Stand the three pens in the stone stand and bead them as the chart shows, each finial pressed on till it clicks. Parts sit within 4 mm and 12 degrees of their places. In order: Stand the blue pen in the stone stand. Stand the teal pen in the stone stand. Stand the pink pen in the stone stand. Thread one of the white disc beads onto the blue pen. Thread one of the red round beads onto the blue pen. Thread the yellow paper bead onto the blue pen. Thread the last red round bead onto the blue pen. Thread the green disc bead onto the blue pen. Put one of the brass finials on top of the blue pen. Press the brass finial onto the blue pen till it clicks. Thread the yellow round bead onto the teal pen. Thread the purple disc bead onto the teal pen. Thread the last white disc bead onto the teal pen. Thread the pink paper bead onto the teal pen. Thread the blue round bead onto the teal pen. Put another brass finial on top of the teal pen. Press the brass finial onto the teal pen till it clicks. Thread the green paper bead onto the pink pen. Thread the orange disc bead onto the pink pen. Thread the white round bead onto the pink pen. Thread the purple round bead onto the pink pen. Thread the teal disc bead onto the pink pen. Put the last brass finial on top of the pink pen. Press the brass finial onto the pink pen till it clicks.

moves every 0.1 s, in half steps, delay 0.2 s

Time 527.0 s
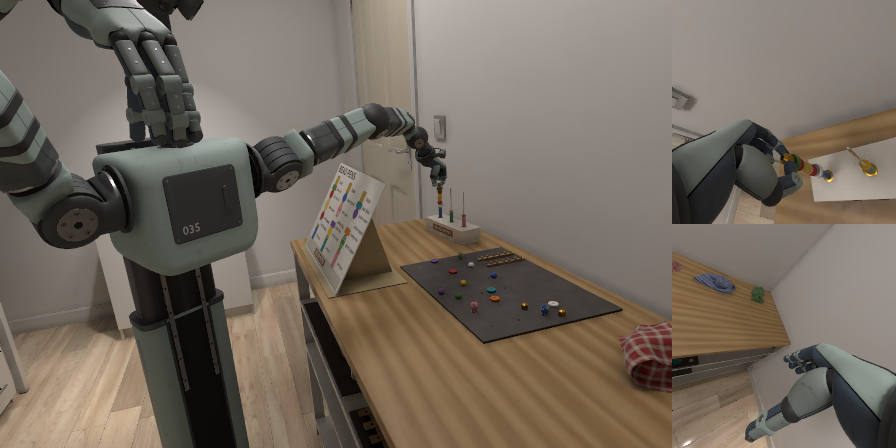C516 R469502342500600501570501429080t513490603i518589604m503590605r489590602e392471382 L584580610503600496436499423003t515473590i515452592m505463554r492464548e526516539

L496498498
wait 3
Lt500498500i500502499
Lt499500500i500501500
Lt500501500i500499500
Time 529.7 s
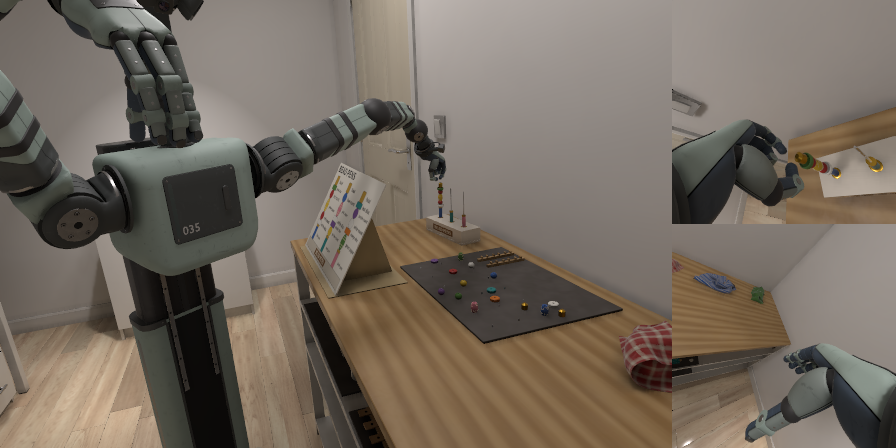C516 R469502342500600501570501429080t513490603i518589604m503590605r489590602e392471382 L582575610500600500435500424008t515475591i515446592m505463562r492466555e527514537

L501500498t500496500
L501500498i500503500
L501500498i500502500
L501500498t500500499i500503499
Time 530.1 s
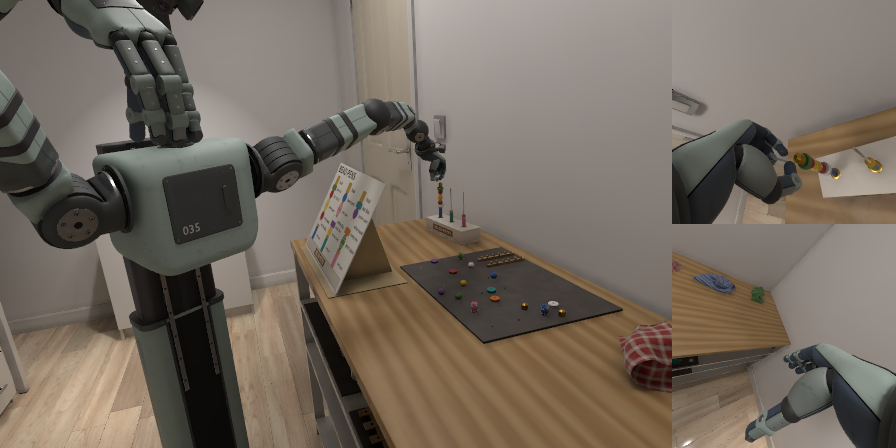C516 R469502342500600501570501429080t513490603i518589604m503590605r489590602e392471382 L583575609500600500435500424003t514472591i515450592m505464562r492466555e527514536

L501500498t501494496i502508496m500500498r500500498
L501500498t500501500i500501500m500499500r500500501
L498502499t500500501i500498501m500500501r500500501
L496504498i499496502m500500501r500500501
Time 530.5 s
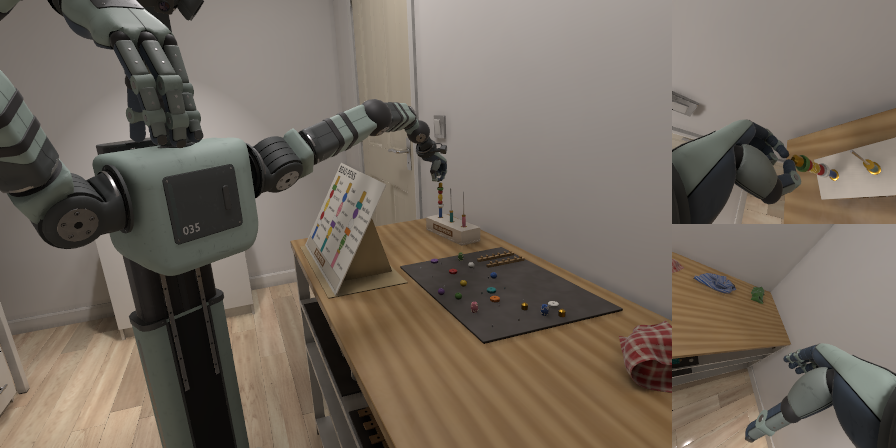C516 R469502342500600501570501429080t513490603i518589604m503590605r489590602e392471382 L584576609500600500435500424000t515469590i516454591m505464562r492466555e527514536

L496504498
L497504501
L495504502
L490504502
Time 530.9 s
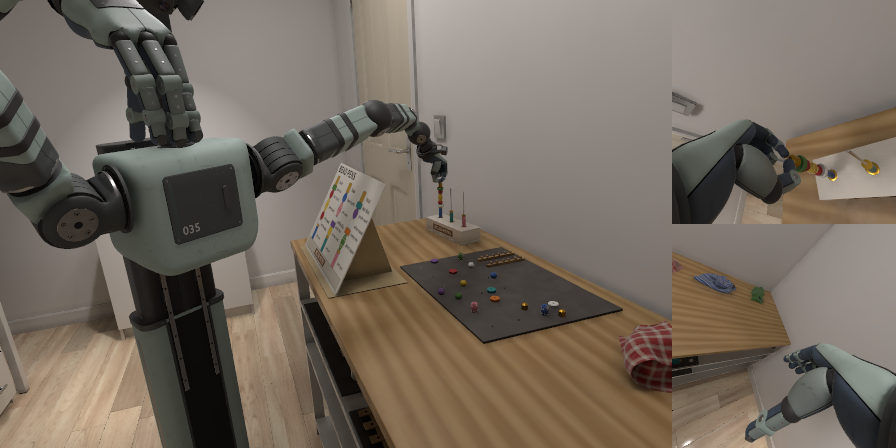C516 R469502342500600501570501429080t513490603i518589604m503590605r489590602e392471382 L584577609500600500435500424000t515470591i516452592m505463562r492466556e527515536

L491508500
L494512499
L496516500
L495518502499500502500
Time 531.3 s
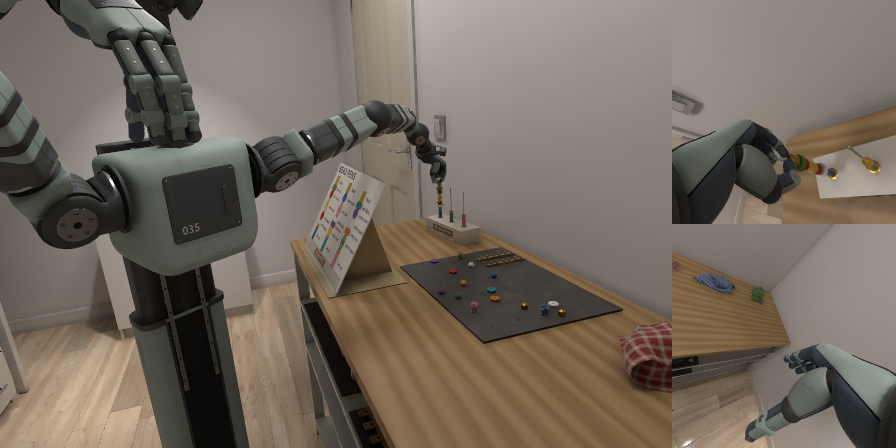C516 R468502342500600501570501429080t513490603i518589604m503590605r489590602e392470382 L583578609500600500435501424000t515470590i516452591m505463562r492466556e528515536

L494520504
L496522505t500498500i500501500
Lt500496499i500503499m500500498r500500498
Lm500500497
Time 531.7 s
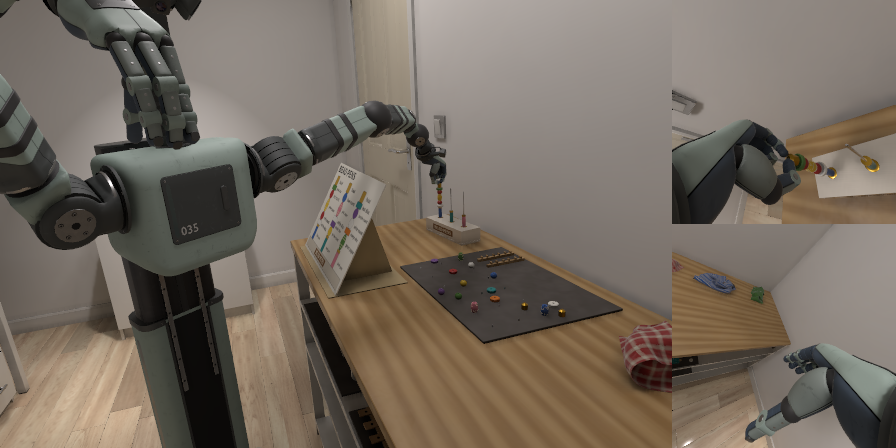C516 R468502341500600501570501429080t513490603i518589604m503590605r489590602e392470382 L583578609500600501435501424000t515470589i516451591m505463562r492466556e528515536

L497514503r500500498
L497508503r500499498
L498502504
L499496502
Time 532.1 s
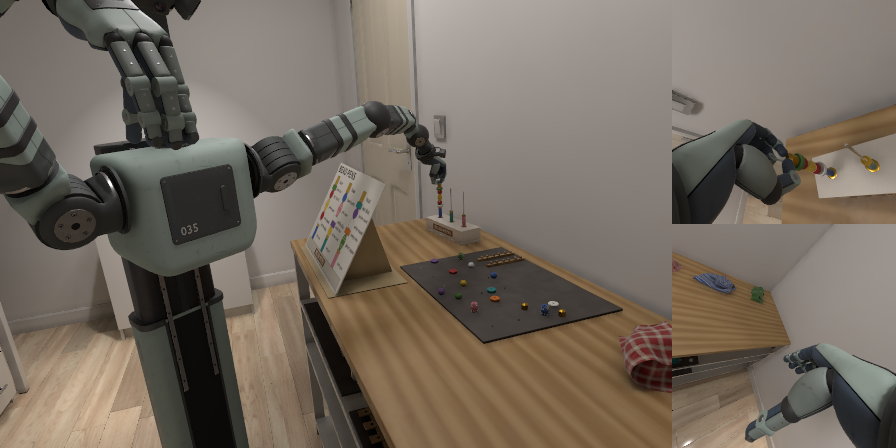C516 R468502341500600501570501429080t513490603i518589604m503590605r489590602e392470382 L583578609500600501435501424000t515470589i515451590m505463560r492466554e528516536

L497490501
L496484498
L493482501i500502500
L490486502t500503502i500498502m500500502r500501503
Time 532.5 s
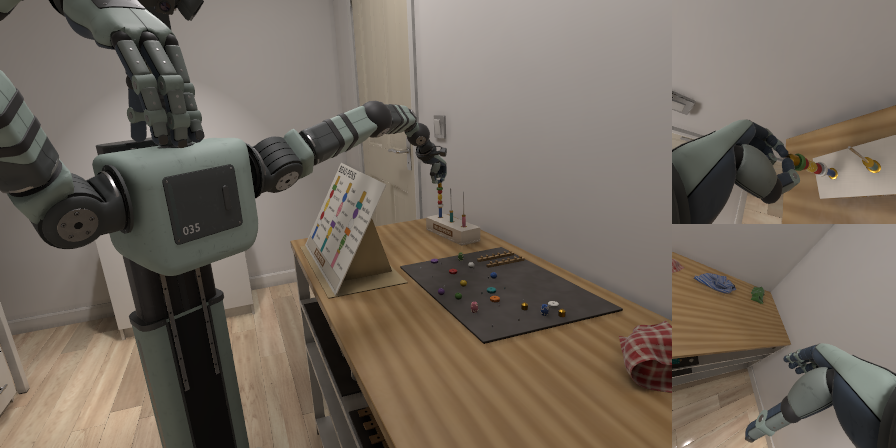C516 R469502342499600500570501429080t513490603i518589604m503590605r489590602e392471382 L583577610500600500435500424000t515467589i516453590m505463559r492465552e527514536

L492492503
hold
Lm500500502
Lt500501500m500500501
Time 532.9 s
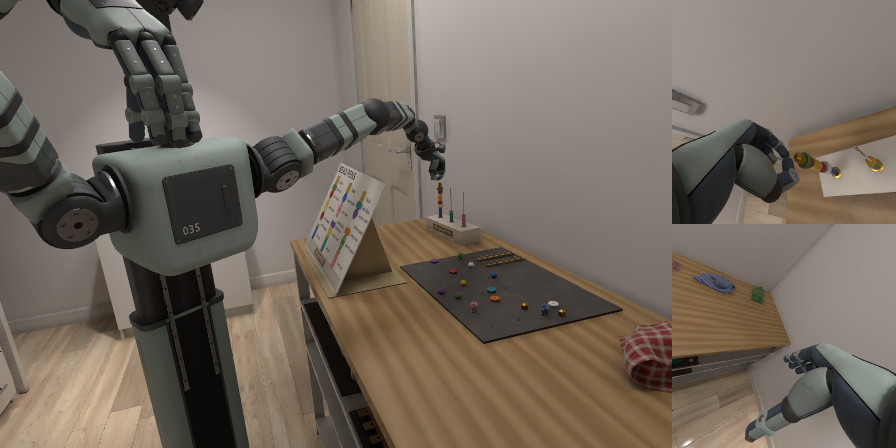C516 R468502342500600501570501429080t513490603i518589604m503590605r489590602e392471382 L582575610500600500435500424000t515468590i516452591m505463561r492466555e527514537

L496494485500498500500t500504500i499496500
L494490464501494498500t500508501i499493500
L492488433499490497500i499493500
L488494407499488497500t500505500
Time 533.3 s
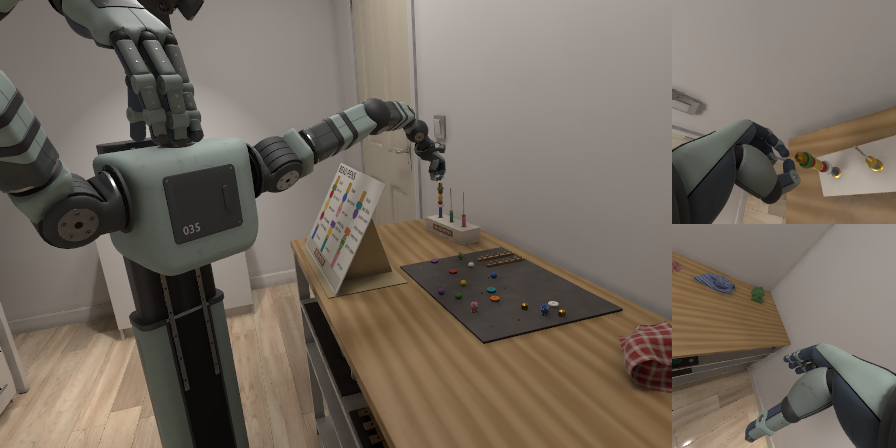C516 R469502342499600500570501429080t513490603i518589604m503590605r489590602e392471382 L582575609499600500436500423000t515470590i516451592m505463562r492466555e528513535

L488498394499486497500
L487500391499484497500
L483504394498482499500
L483508394496484498500
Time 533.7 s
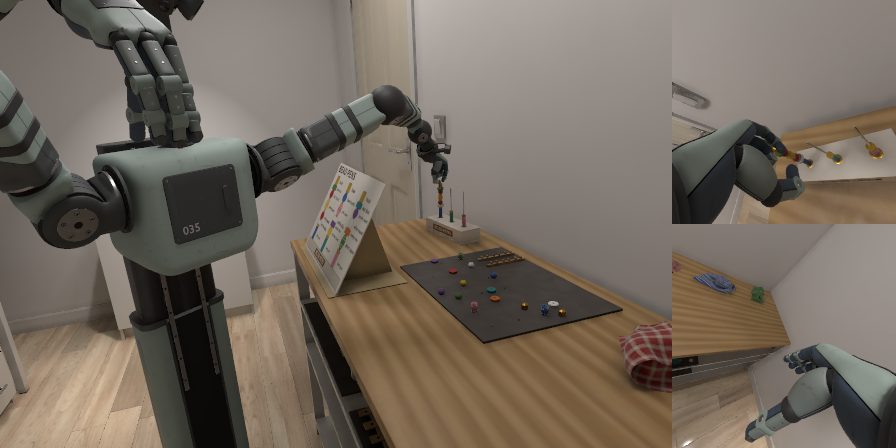C516 R469502341499600501570501429080t513490603i518589604m503590605r489590602e392471382 L581574591502600500442501418011t515477591i515444592m505463562r492466555e534506513

L485514395496484498500e495500393
L485518395499484497500
L485526395499484497500
L486532398498484499500
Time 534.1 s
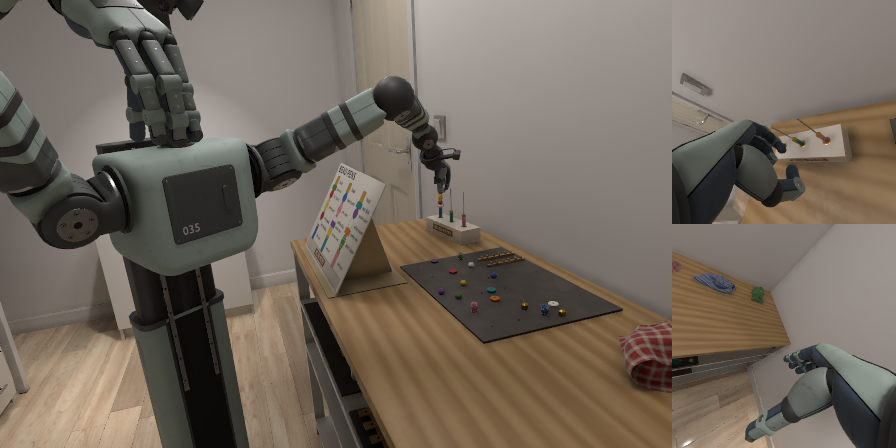C516 R468502342500600500570501429080t513490603i518589604m503590605r489590602e392470382 L578576565504600499454501411011t515477591i515444592m505463562r492466555e534504483

L485536400498484499500
L485538401498484499500e470522415
L485538401497484497500e466524419
L485540400497484497500
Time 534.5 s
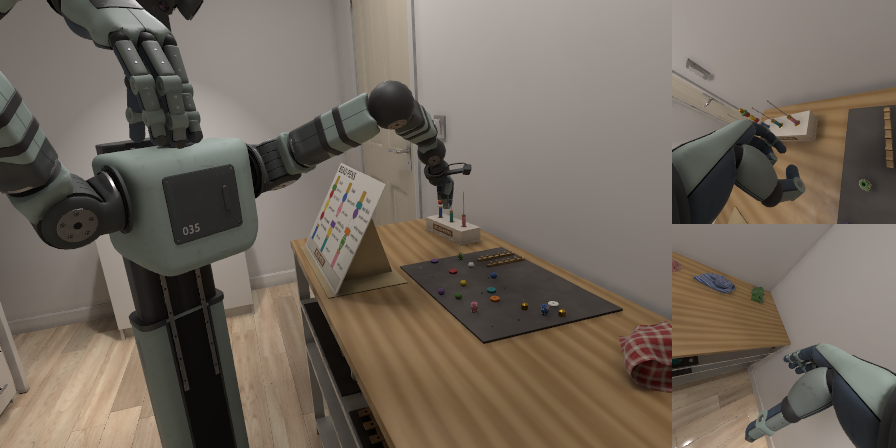C516 R469502342499600501570501429080t513490603i518589604m503590605r489590602e392470382 L575583543506600499465501406011t515477591i515444592m505463562r492466555e528507464

L485540400498484499500
L485538400498484499500
L485538400499484497500
L485540401499484497500
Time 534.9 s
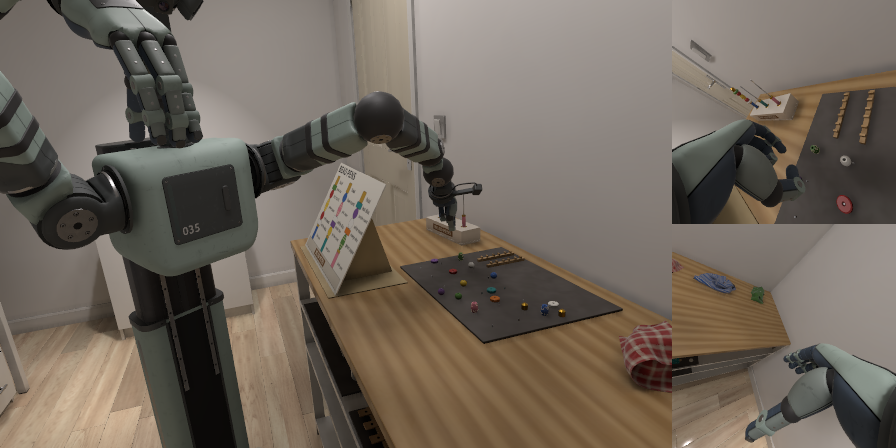C516 R469502342500600501570501429080t513490603i518589604m503590605r489590602e392470382 L573591524508600499475501403011t515477591i515444592m505463562r492466555e522510453

L486544413498486499500
L489548427498488499500e481528474
L492544453498492499500e490530483
L496536479
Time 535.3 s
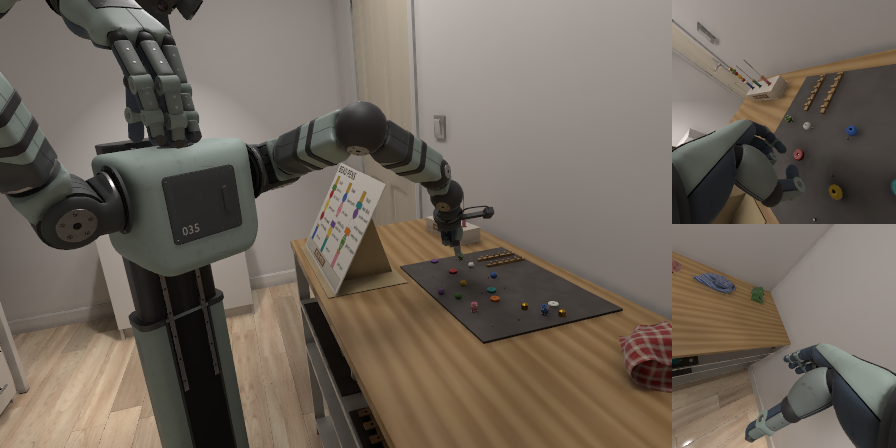C516 R468502341500600501570501429080t513490603i518589604m503590605r489590602e392470382 L571599503510600499487501401011t515477591i515444592m505463562r492466555e514513443

L498522495
hold
L499500502
hold
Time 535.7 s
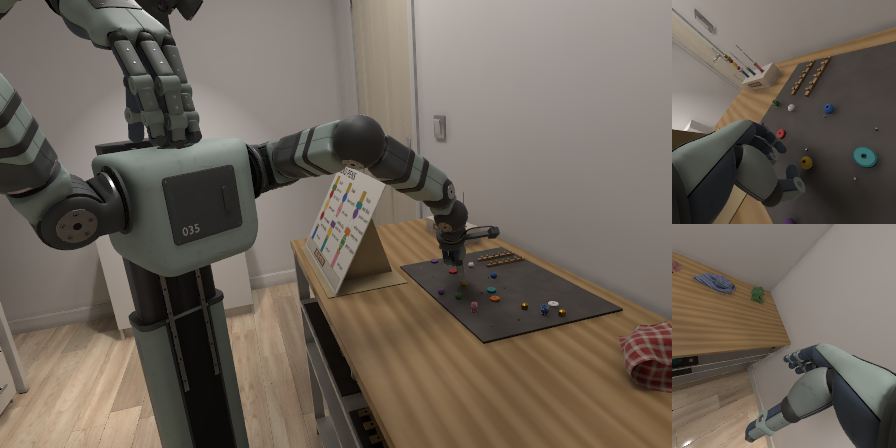C516 R468502341500600501570501429080t513490603i518589604m503590605r489590602e392470382 L570607496510599499490500400011t515477591i515444592m505463562r492466555e513518441

hold
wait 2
L500498504
hold
L499500502
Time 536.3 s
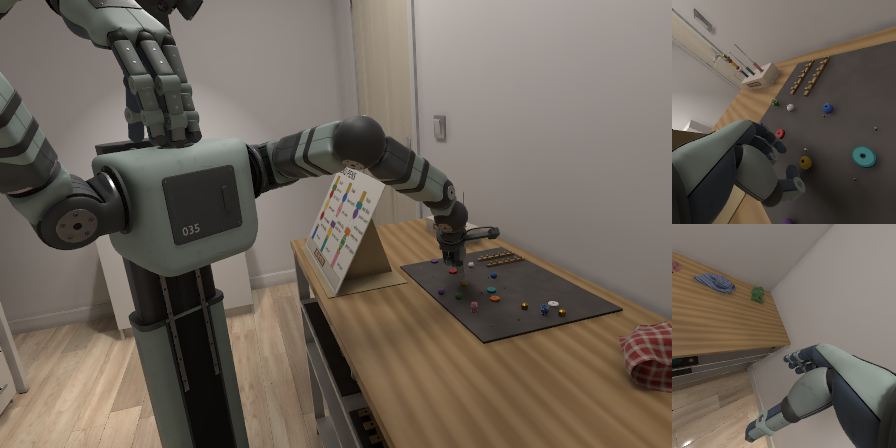C516 R468502342500600501570501429080t513490603i518589604m503590605r489590602e392470382 L570607496510599499490500400011t515477591i515444592m505463562r492466555e513518441

hold
hold
L504510500
L509524500
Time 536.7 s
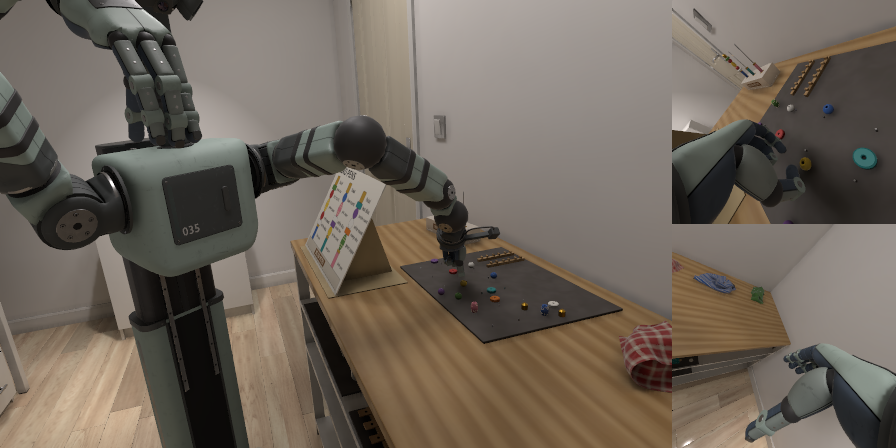C516 R468502342500600501570501429080t513490603i518589604m503590605r489590602e392470382 L570608496510599499490500400011t515477591i515444592m505463562r492466555e513518441

L509528500
L504526500
L500522500
L497518501
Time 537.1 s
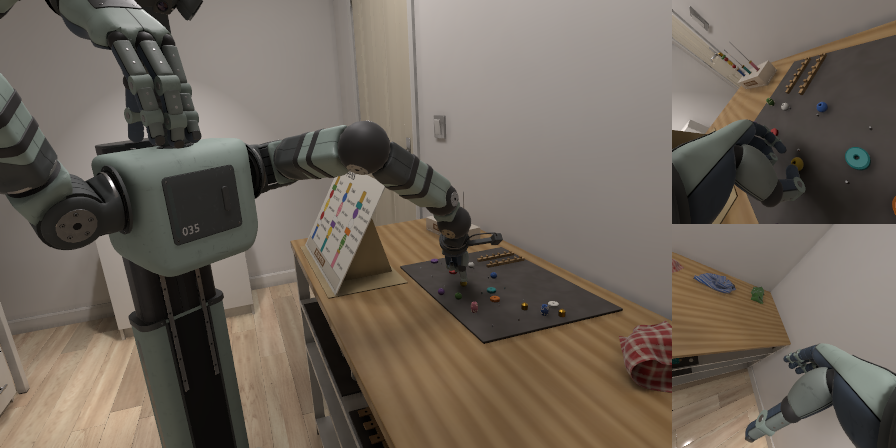C516 R468502342500600501570501429080t513490603i518589604m503590605r489590602e392470382 L572612496510599499490500400011t515477591i515444592m505463562r492466555e515522442

hold
hold
hold
Lt500496500i500504500
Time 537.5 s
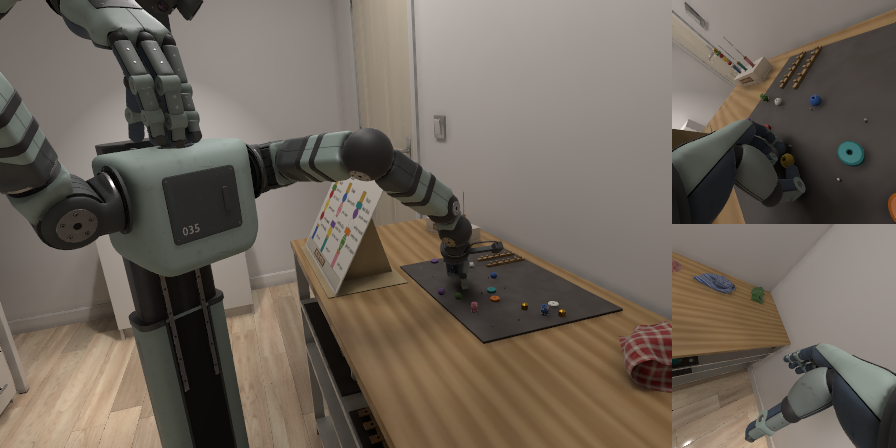C516 R468502342500600501570501429080t513490603i518589604m503590605r489590602e392470382 L572616496510599499490500400011t515477591i515444592m505463562r492466555e516524442

Lt500495500i500505500
Li501505500
Li501505500
Lt500502499i500501499
Lt500500498i500503498m500500499r500500499
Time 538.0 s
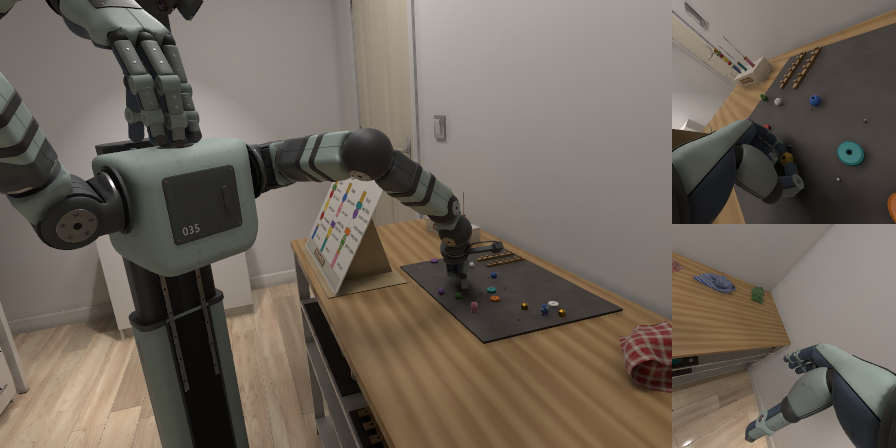C516 R468502342500600501570501429080t513490603i518589604m503590605r489590602e392470382 L572615496510599499490500400005t515474591i515448592m505463562r492466555e516524442

Lt500498498m500500497r500500497
L499500502t501496499i501503499
Li501503499m500500497
Lm500500497r500500498
